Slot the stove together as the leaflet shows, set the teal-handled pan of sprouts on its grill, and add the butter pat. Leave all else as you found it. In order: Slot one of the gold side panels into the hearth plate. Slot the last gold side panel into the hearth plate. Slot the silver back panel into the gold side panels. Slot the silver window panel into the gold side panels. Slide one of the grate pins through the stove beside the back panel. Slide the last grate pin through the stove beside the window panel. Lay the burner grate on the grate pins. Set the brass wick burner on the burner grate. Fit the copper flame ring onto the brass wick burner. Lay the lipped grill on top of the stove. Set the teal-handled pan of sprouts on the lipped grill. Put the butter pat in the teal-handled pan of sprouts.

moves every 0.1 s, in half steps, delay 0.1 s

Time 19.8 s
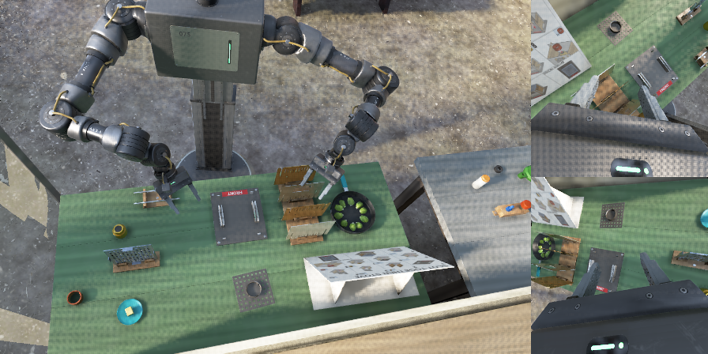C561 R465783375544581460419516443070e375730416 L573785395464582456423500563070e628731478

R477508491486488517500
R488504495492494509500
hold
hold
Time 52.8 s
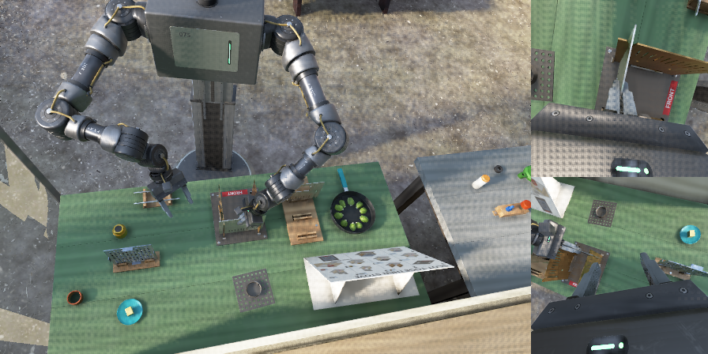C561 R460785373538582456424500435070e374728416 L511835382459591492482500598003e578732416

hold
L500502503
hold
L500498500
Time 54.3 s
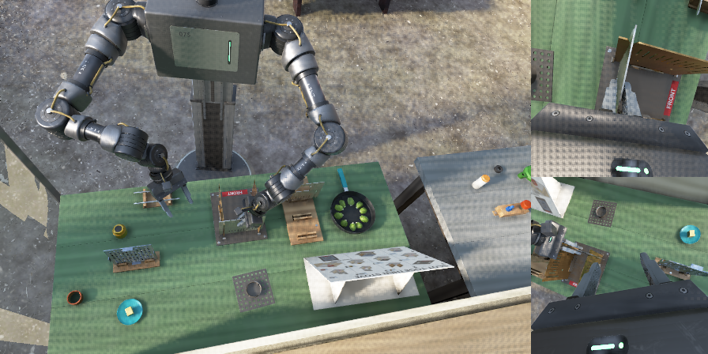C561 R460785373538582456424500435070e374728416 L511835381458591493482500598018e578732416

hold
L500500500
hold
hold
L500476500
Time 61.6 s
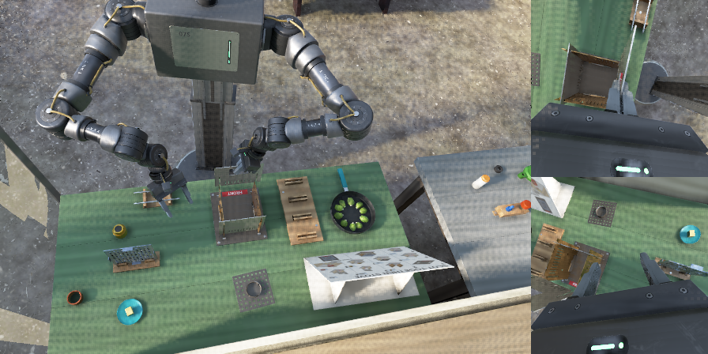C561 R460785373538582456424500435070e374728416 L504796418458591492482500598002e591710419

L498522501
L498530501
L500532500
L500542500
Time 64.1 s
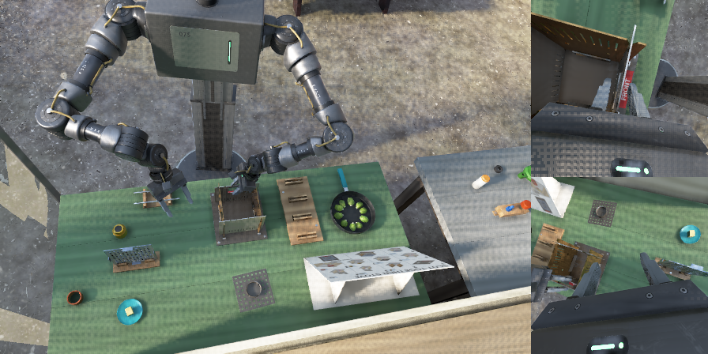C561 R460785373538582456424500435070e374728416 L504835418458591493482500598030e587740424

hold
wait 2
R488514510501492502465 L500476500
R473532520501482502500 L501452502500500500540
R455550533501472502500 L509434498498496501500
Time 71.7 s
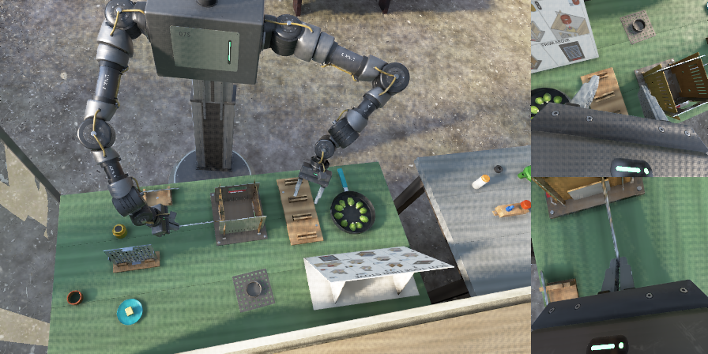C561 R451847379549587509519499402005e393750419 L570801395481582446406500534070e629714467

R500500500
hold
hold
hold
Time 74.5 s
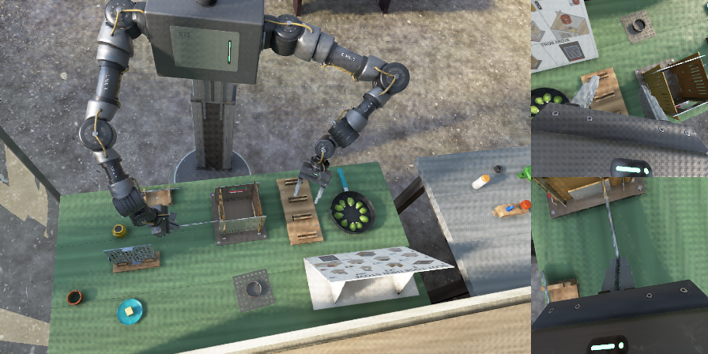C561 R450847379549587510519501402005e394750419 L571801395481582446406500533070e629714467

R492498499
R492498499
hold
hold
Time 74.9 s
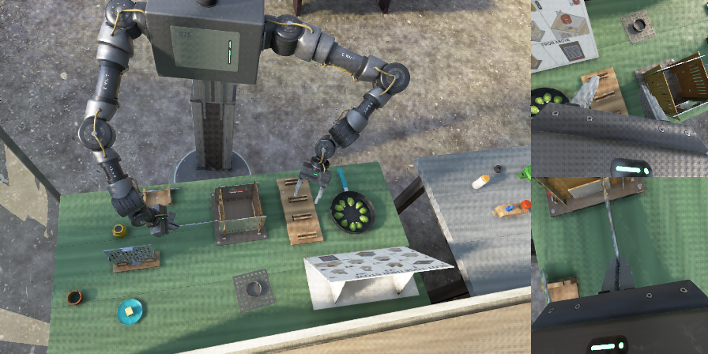C561 R449846379549587510519501402005e393750419 L571801395481582446406500533070e629714467

hold
hold
hold
hold
R502500499
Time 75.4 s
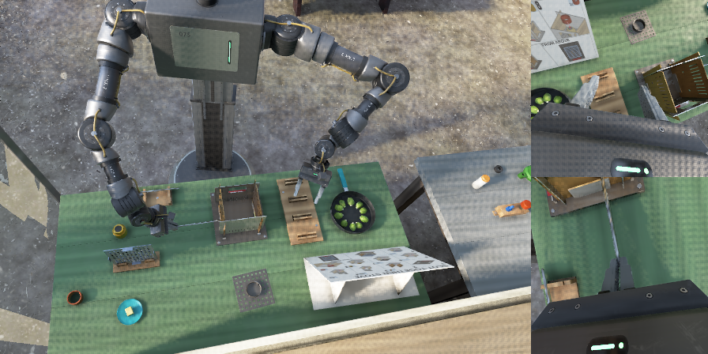C561 R449847379549587510519501402005e393750419 L571801395481582446406500533070e629714467

R504502499497502500500
R510504499
R513502502
R514500504
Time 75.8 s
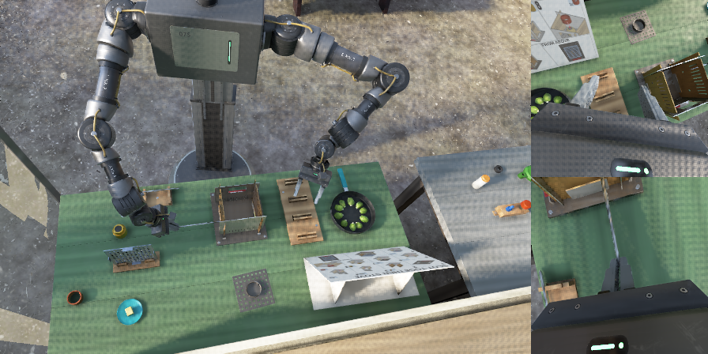C561 R451847379549587509518499402005e393750419 L571801395481582446406500534070e629714467

R513500502
R511500504
R507500502
hold
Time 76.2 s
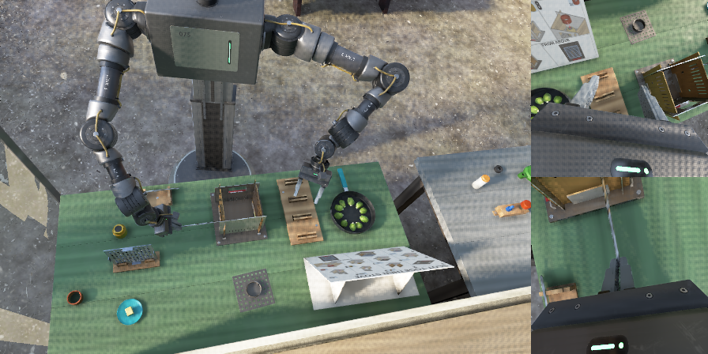C561 R453847379549587509519499402005e394751419 L571801395481582446406500533070e629714467

hold
R522500505
R545500509
R566500512
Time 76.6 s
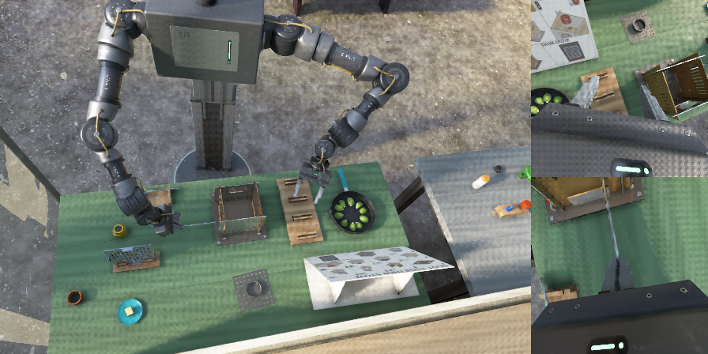C561 R455847380549587509518499402005e395751419 L570801395481582446406500533070e629714467

R571500513
R574500513
R573500514
R571500513
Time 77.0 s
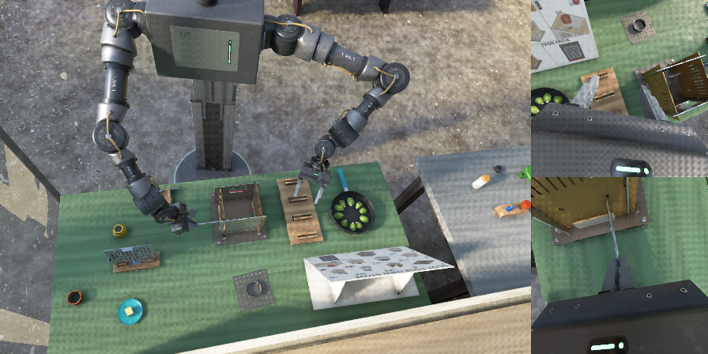C561 R471847383549587509519500402005e405752419 L571801395481582446406500533070e629714467

R571500513
R564500511
R552500508
R531502505
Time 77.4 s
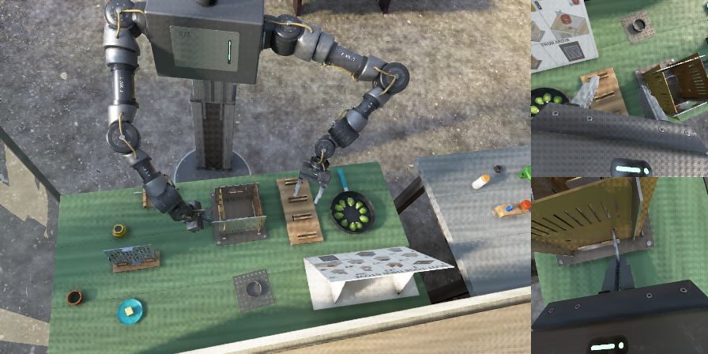C561 R483847385549587509519500402005e413753419 L571801395481582446406500533070e629714467

hold
hold
hold
hold
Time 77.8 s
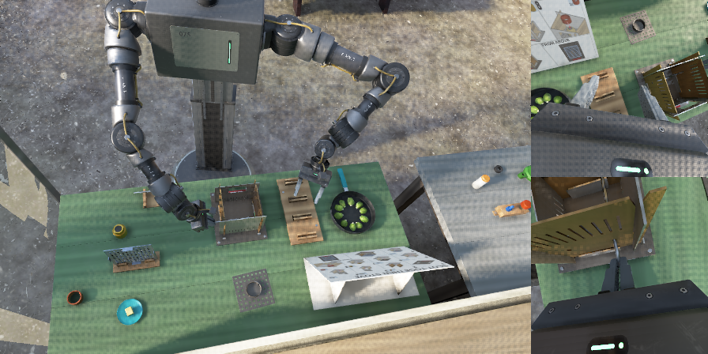C561 R485847385549586509518499402005e416753419 L571801395481582446406500534070e629714467

hold
hold
R504500502
R507500502
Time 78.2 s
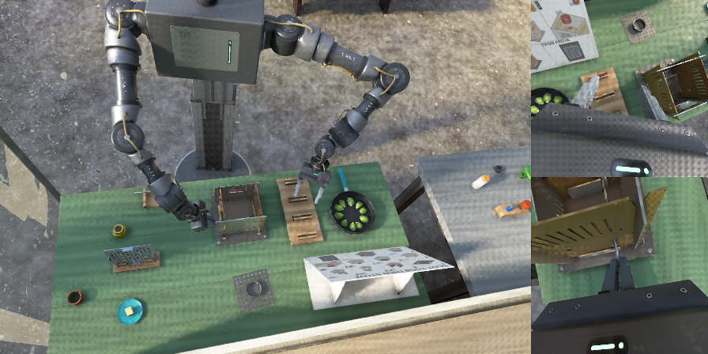C561 R485847385549587509518499402005e416753419 L571801395481582446406500533070e629714467

R513502502
R511502501
R513502502
R513502502
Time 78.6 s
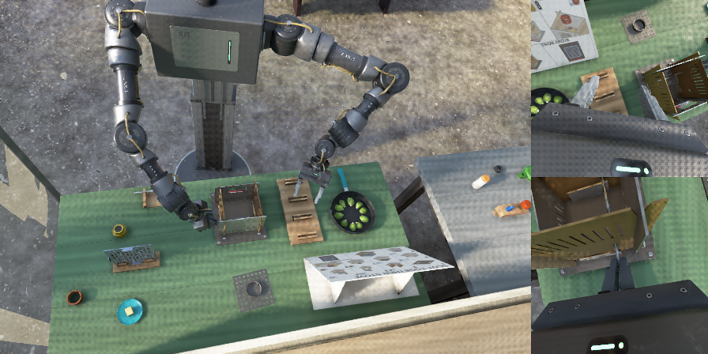C561 R488847386549587509519499402005e418753419 L571801395481582446406500533070e629714467

R514502504
R513502502
R513502502
R513502502
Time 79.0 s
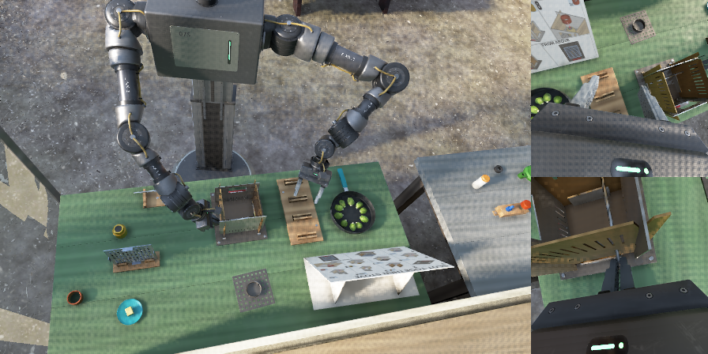C561 R490847386549587509519499402005e421753420 L571801395481582446406500533070e629714467

R510502502
hold
R501502502
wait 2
R501502502500498500525
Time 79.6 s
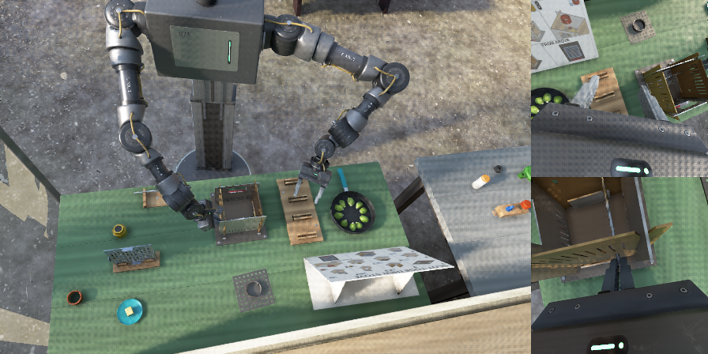C561 R492847386549587509518499402005e422753420 L571801395481582446406500534070e629714467

hold
hold
hold
R497498500
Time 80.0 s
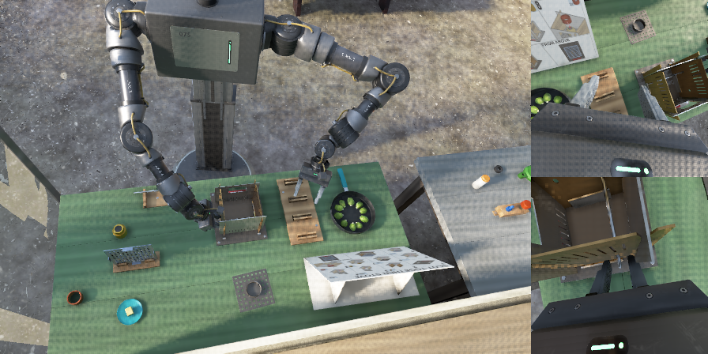C561 R492847386549587509519499402030e423753420 L571801395481582446406500533070e629714467

hold
hold
hold
R477494498
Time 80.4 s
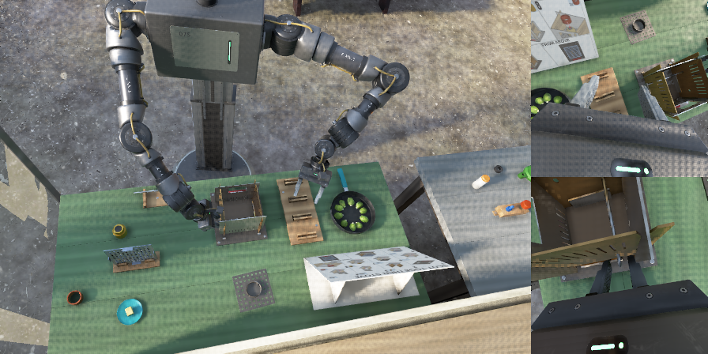C561 R491847386549587509519499402030e422753420 L571801395481582446406500533070e629714467

R453488498500500500505
R426486505
R415488520
R402490536e374508512
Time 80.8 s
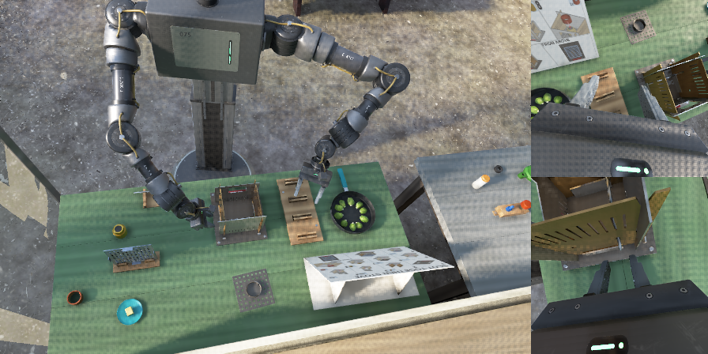C561 R482845387549587509519499402035e413753419 L571801395481582446406500533070e629714467

R397490546502502499500
R394490551
R393490554
R396490551
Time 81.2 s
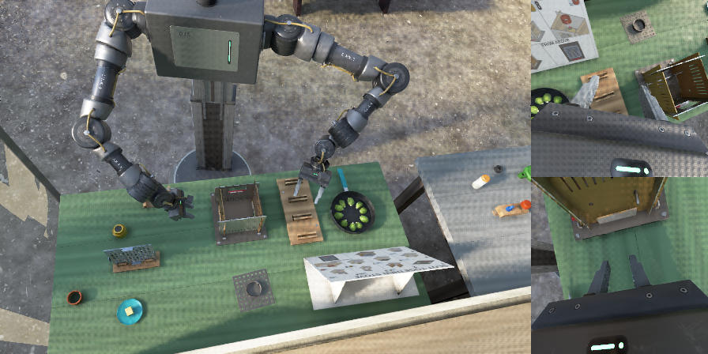C561 R462843396549587509518499402035e387753422 L571801395481582446406500534070e629714467

R395492550
R394492551
R394492551
R392490552
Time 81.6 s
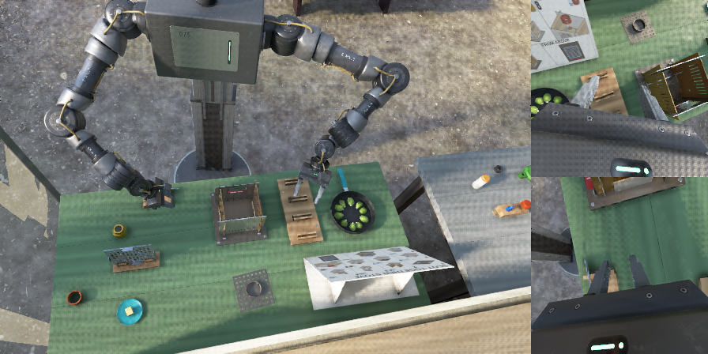C561 R441841405549587509518499402035e366751430 L571801395481582446406500534070e629714467

R395490550
R398492550
R404492547
R420494539
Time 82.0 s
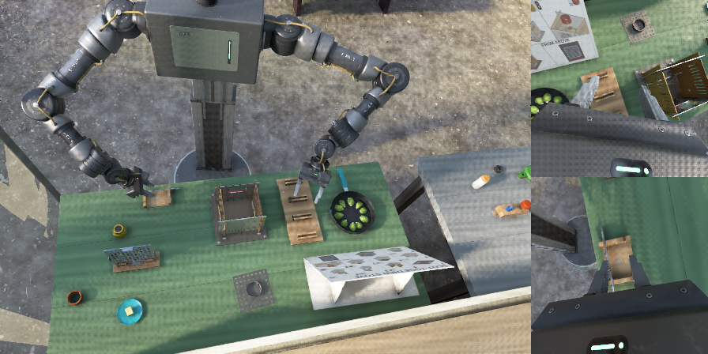C561 R420839415549587509518499402035e348746442 L571801395481582446406500534070e629714467

R441496526
R469498516
hold
hold
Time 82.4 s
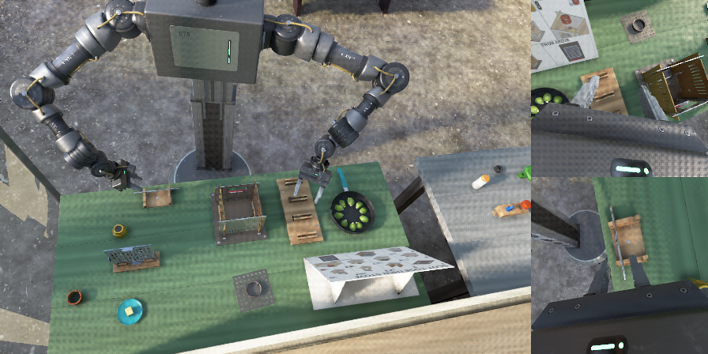C561 R410839420549586509518499402035e339743449 L570801395481582446406500533070e629714467

hold
hold
hold
R485514497
R472530495
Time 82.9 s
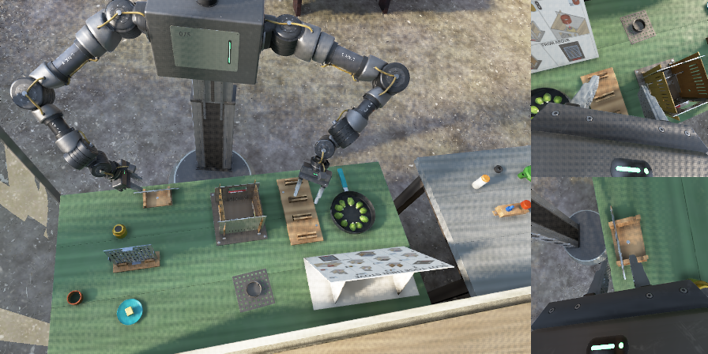C561 R410839420549587509518500402035e339743449 L571801395481582446406500533070e629714467

R462546495500502500500
R465554496
R473556496
R486554499
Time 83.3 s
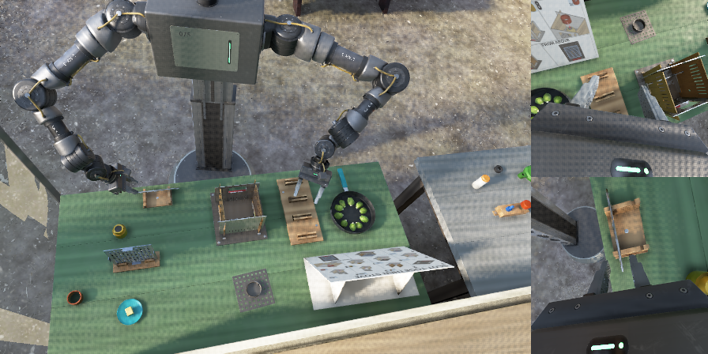C561 R404846419549586509518500402035e340745450 L571801395481582446406500534070e629714467

R497548500
R500540500
R500524500
hold
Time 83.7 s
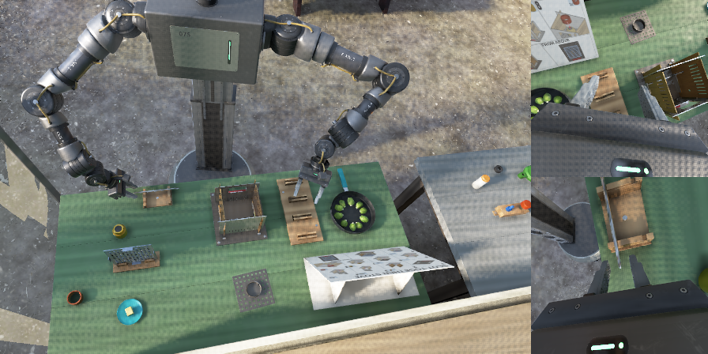C561 R403856419550586509518500402035e344751450 L571801395481582446406500533070e629714467

hold
R500500500500500500465
hold
hold
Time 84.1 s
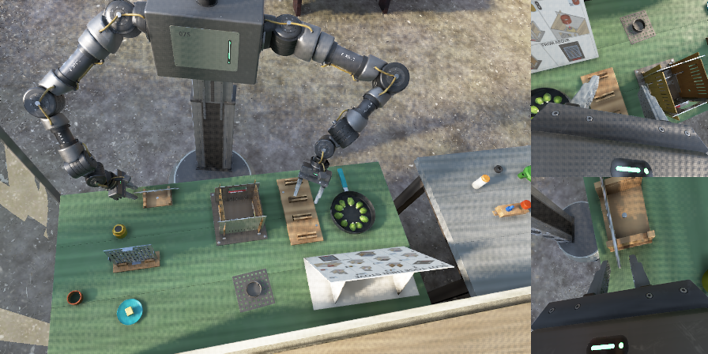C561 R402857419550586509518500402035e345751450 L571801395481582446406500533070e629714467

hold
hold
hold
hold
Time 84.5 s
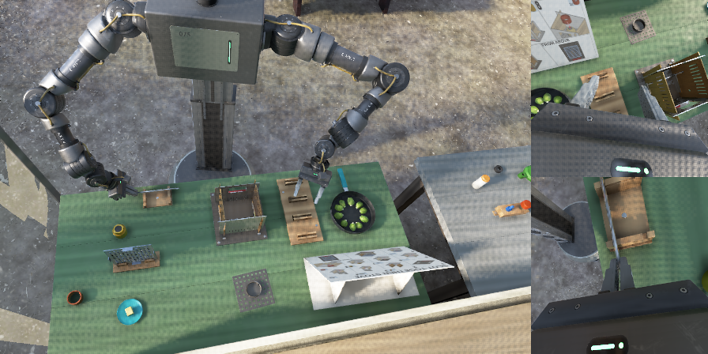C561 R402857419549586509518500402005e345751449 L571801395481582446406500533070e629714467

hold
R506480498
R516460491
R542456478
R567470464
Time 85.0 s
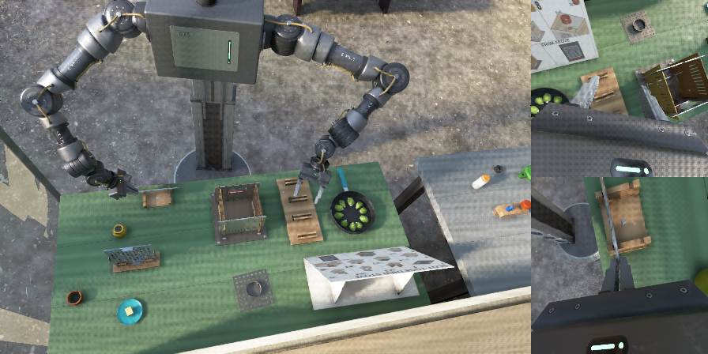C561 R404853418549587508517500402005e344750449 L570801395481582446406500533070e629714467

R587482455
R594486447
R597488447
R597488447
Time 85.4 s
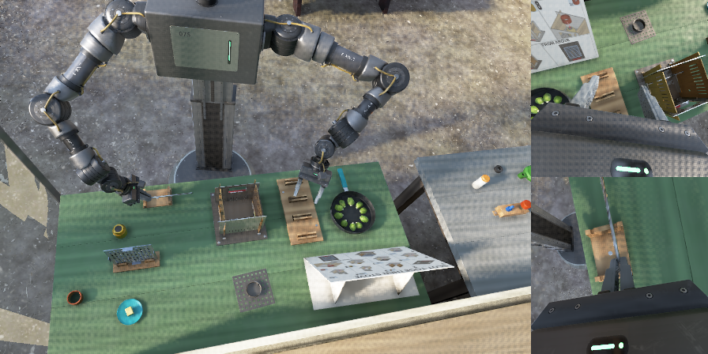C561 R423849407549587509518500402005e355751438 L571801395481582446406500533070e629714467

R595488451
R590490455
R575492471
R558496488
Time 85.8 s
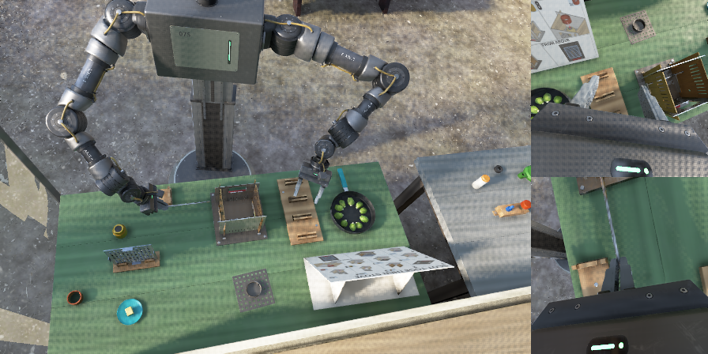C561 R439847400549586509518500402005e366753431 L571801395481582446406500533070e629714467

R531498497
hold
hold
hold
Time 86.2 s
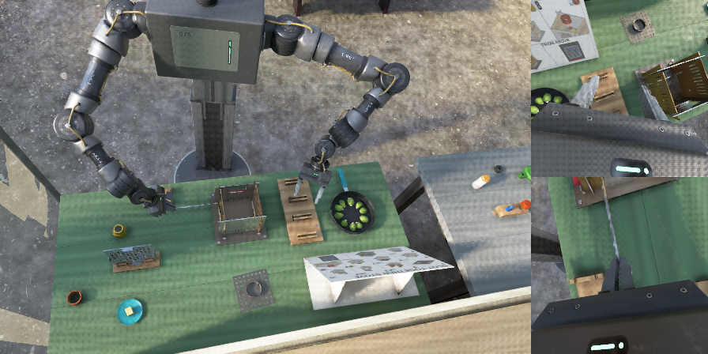C561 R445847399549587509518500402005e372754429 L571801395481582446406500534070e629714467

hold
hold
hold
R503500503
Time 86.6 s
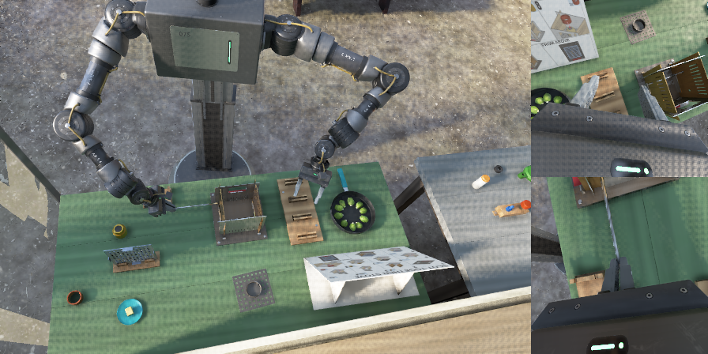C561 R445847399549587509518500402005e372754429 L571801395481582446406500533070e629714467

R505500503
R510500502
R511498501
R513498502
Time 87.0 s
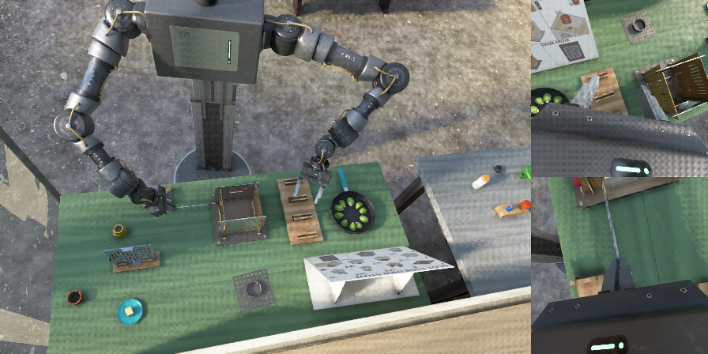C561 R446847399549587509518500402005e373754428 L571801395481582446406500533070e629714467

R511500504
R511500504
R511500504
R510498502
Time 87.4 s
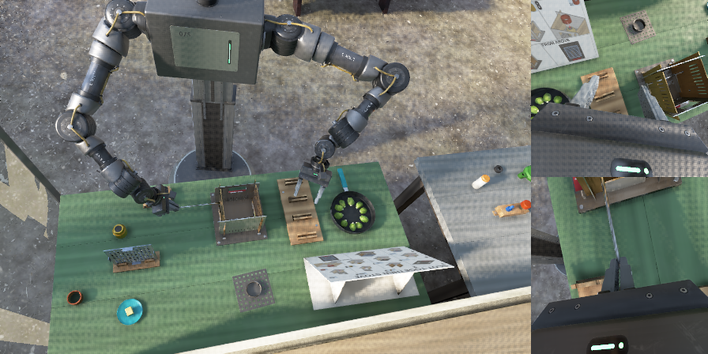C561 R448847399549587509518500402005e373754428 L571801395481582446406500533070e629714467

hold
hold
hold
R522500505
R545500509
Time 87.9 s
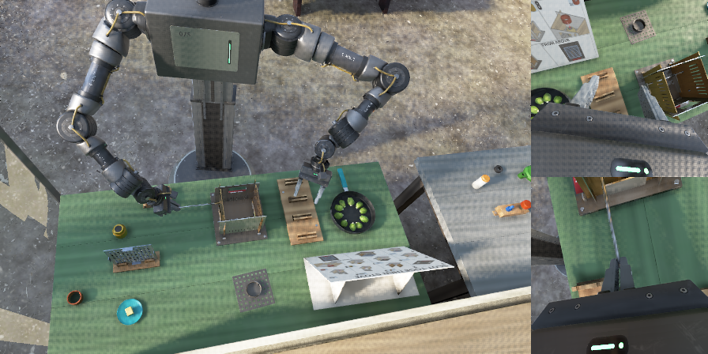C561 R449847400549587509518500402005e374755428 L571801395481582446406500533070e629714467

R566500512
R570500511
R575500515
R573500514
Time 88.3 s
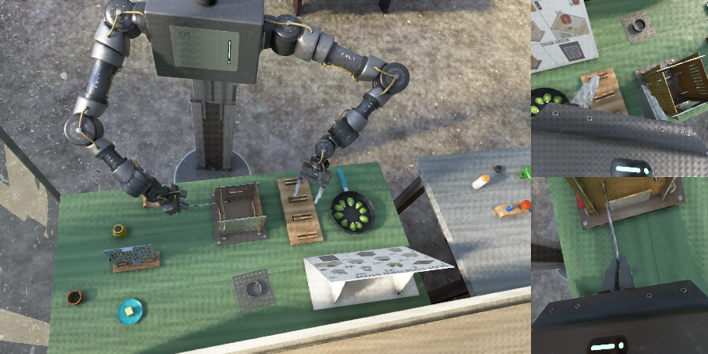C561 R460847402549587509518500402005e381757426 L571801395481582446406500533070e629714467

R573498514
R570498511
R562498511
R550500510
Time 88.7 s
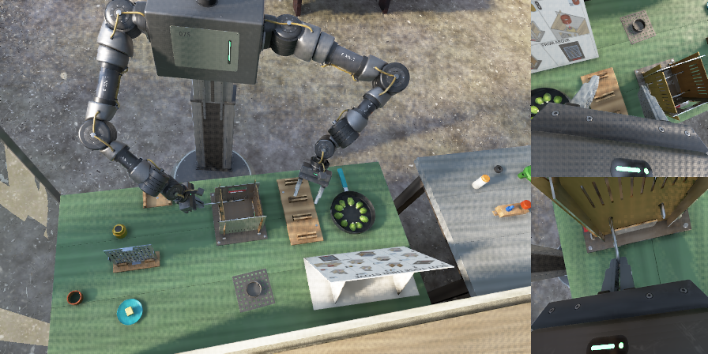C561 R476847404549587509518500402005e394759424 L571801395481582446406500533070e629714467

R531500505
hold
hold
hold
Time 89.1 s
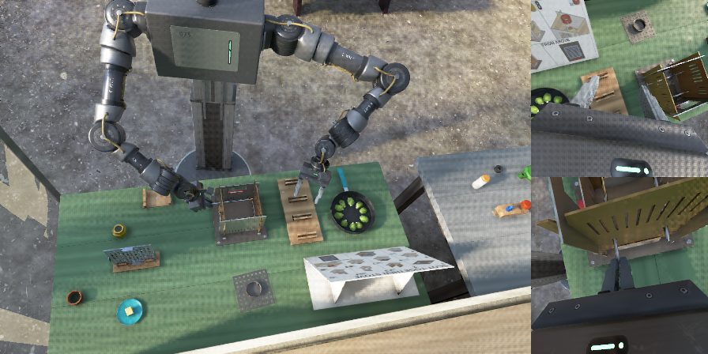C561 R482847405549587509518500402005e397760424 L571801395481582446406500533070e629714467

hold
hold
R504500502
R510500502
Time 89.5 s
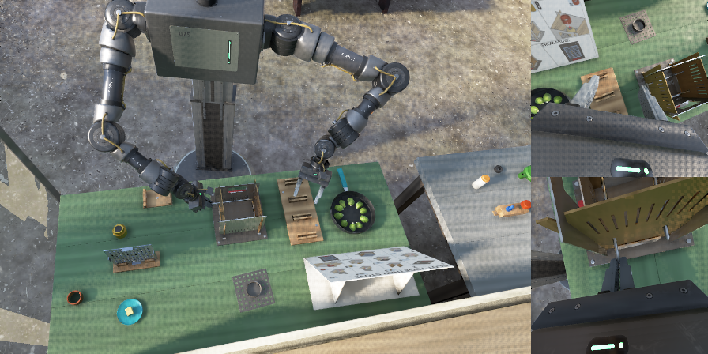C561 R481847405549587509518500402005e397760424 L571801395481582446406500533070e629714467

R513500502
R513498502
R514498504
R514498504
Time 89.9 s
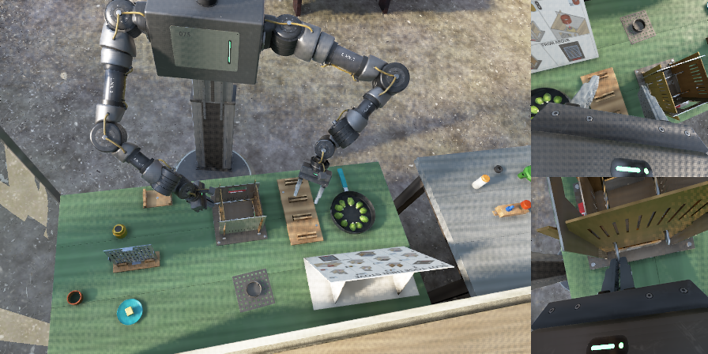C561 R483847406549587509518500402005e399760424 L571801395481582446406500533070e629714467

R513500502
R510500502
R513500502
R513500502
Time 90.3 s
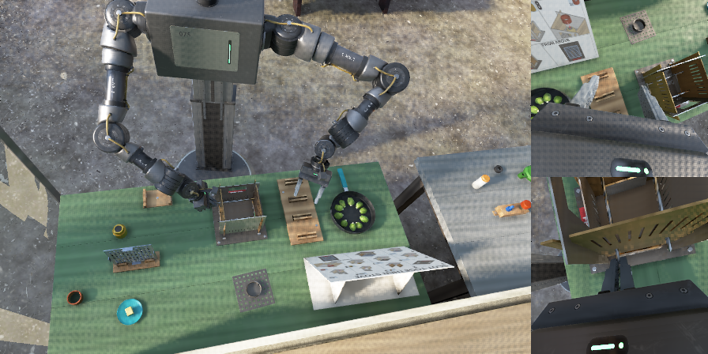C561 R486847406549587509518500402005e401760424 L571801395481582446406500533070e629714467

R510500502
hold
R501498502
hold
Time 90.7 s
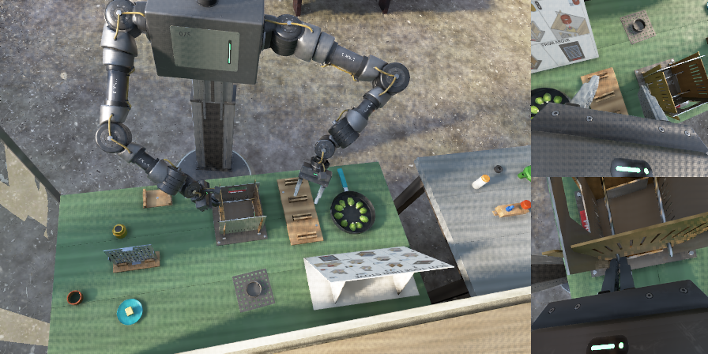C561 R488847407549587509518500402005e402760424 L571801395481582446406500533070e629714467

hold
R500500500500500500525
R500500500
hold
R497500500
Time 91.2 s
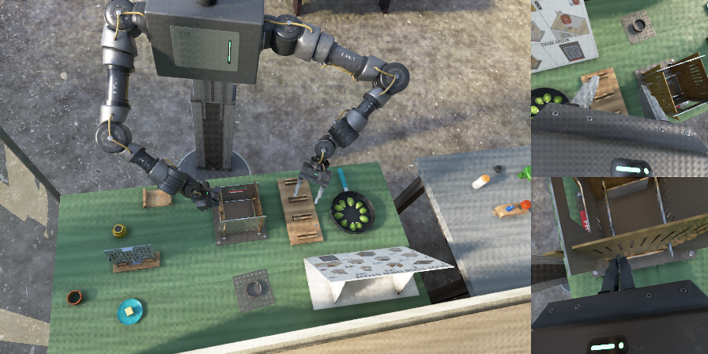C561 R488847407549587509518500402019e402760424 L571801395481582446406500533070e629714467

hold
hold
hold
hold
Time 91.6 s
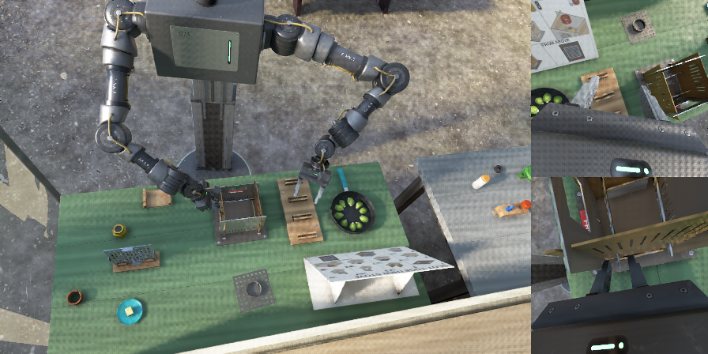C561 R488847407549587509518500402030e402760424 L571801395481582446406500533070e629714467

R478492495500502500500 L472494501500508500500
R453484490501504502540 L440488501500516500500
R428470483500508503540 L405480499500526500500
R418460481501514504540 L387476499500532500500
R408450475501522504540 L377474500500534500500
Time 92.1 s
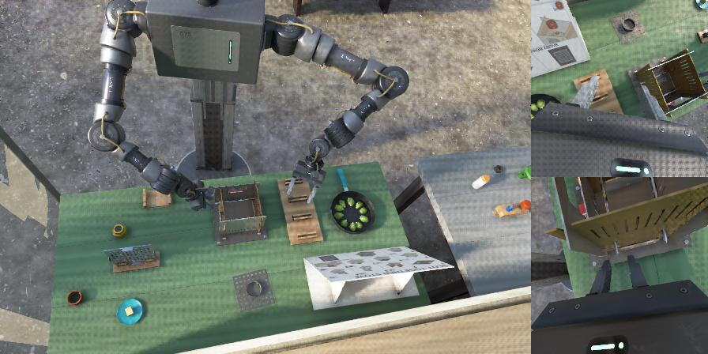C561 R480844405549587508515500401032e395758424 L561799395476582448409500542070e627715462

R403444475501528507533 L377474500500536500500e453494414
R401440474502530509500 L379474500500536500500
R399438473502530509500 L379474503500536500500
R399438473502530509500 L376474503500534500500
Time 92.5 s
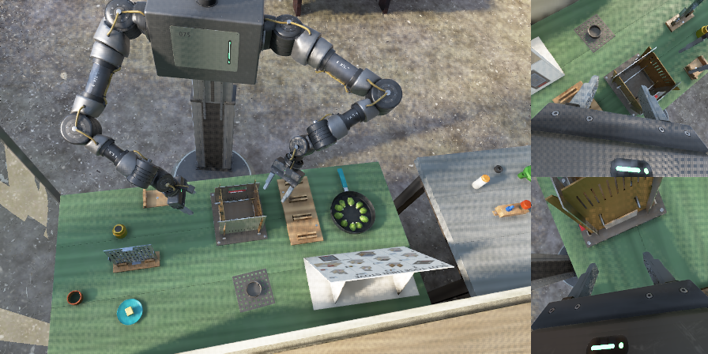C561 R462833400545589500498501400080e377752425 L537794395464582455422500563070e618715446

R399438473502528509500 L378474501500534500500
R399438473502528509500 L381474502500534500500e420484418
R399440473502530509500 L386476502500534500500
R401442474502530509500 L408480502500528500500
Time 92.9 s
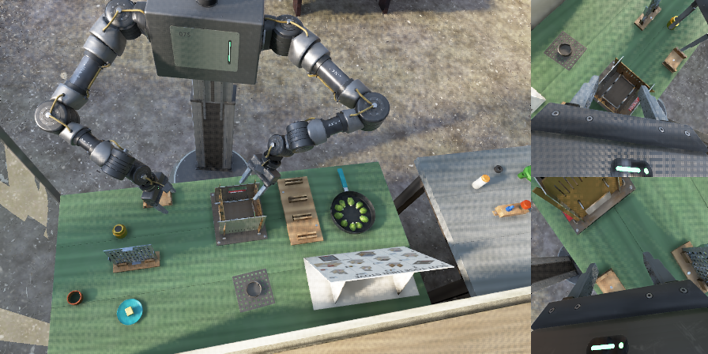C561 R442821395539592492478501403080e362742428 L513789395455582465439500579070e604713429

R407444477501528507500 L433484502500520500500
R424452481501522507500 L466490503
R444464487500516506500 L488496502
R471480491
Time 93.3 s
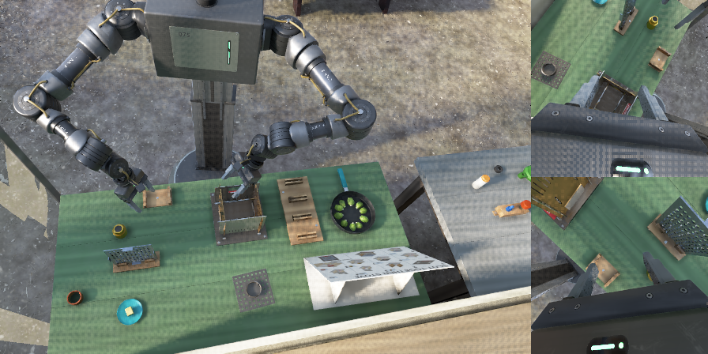C561 R423810390533593486460500408080e350734432 L499786395451582472451501587070e593711420

R490492495501504502500
R499500498
hold
hold
